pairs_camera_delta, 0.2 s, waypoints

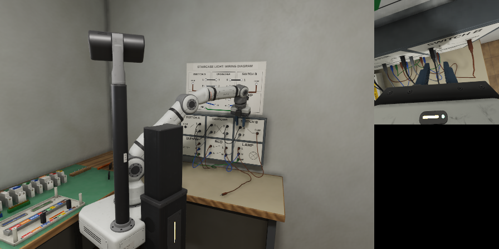R 338 -4 1398, 11 86 50, 85 18 -50, 32. Base. Camera 556, 2 -99 -16

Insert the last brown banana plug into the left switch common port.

position x=-4 y=-7 z=-38 rotation rx=-1.4 ry=+14.4 rz=+10.8 | base forward=+0 left=+0 turn_left=+0.0
